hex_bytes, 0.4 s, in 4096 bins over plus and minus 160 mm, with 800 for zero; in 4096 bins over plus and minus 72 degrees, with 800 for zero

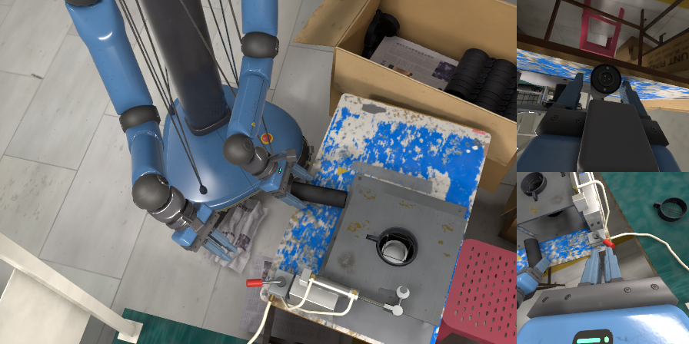R -177 1161 397, 61 71 -36, -50 0 -86, 12. L -6 1303 604, 66 73 -18, 26 0 97, 70. Camera 2092, -8 89 45, 100 9 0

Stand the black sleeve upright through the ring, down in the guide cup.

800800800800800800DEC8227F78567FC7FE8019AD
